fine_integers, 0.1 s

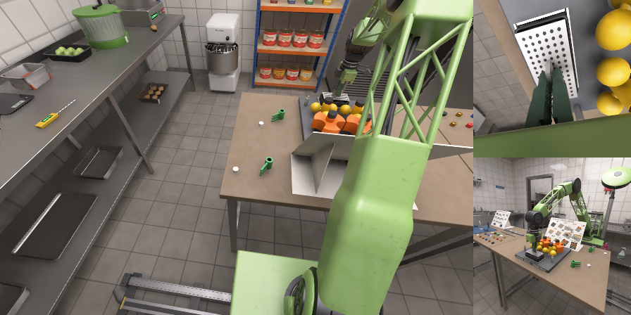R 933 -171 85, 0 0 -100, -100 0 0, 5. Base. Camera 16 205 622, 64 9 -77, 13 -99 0
93273,-17118,8493,22230,-22189,-21,499,0,0,0

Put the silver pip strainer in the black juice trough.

93272,-17118,7493,22235,-22193,-5,29,5,-3,-3
